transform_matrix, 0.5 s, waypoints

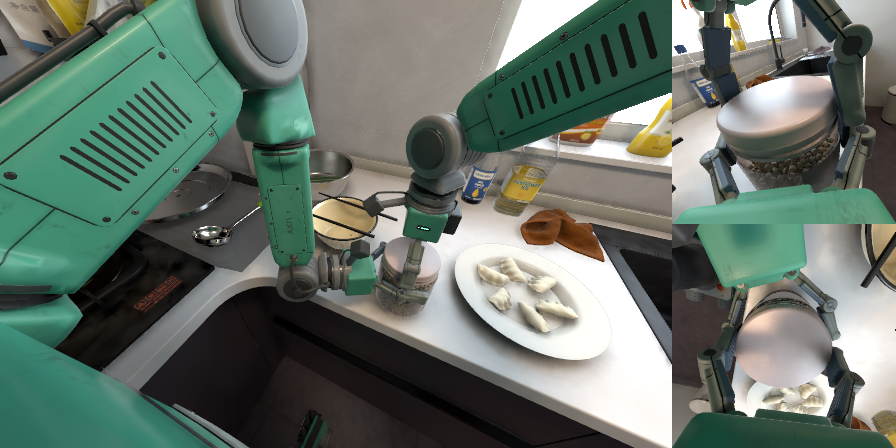R 424 21 935, 0 0 -100, 100 8 0, 100. L 429 11 909, 50 -87 -6, -87 -50 -1, 106. Base. Head 24 40. Camera 120 34 1253, 70 31 -65, 41 -91 0
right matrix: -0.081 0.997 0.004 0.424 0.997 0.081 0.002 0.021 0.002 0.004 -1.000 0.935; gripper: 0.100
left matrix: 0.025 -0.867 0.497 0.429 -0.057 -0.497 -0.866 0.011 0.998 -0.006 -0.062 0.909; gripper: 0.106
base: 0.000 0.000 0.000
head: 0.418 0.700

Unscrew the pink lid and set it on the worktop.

right matrix: -0.776 0.630 -0.005 0.424 0.630 0.776 0.007 0.021 0.008 0.002 -1.000 0.933; gripper: 0.090
left matrix: 0.031 -0.880 0.473 0.429 -0.043 -0.474 -0.879 0.011 0.999 0.007 -0.052 0.908; gripper: 0.097
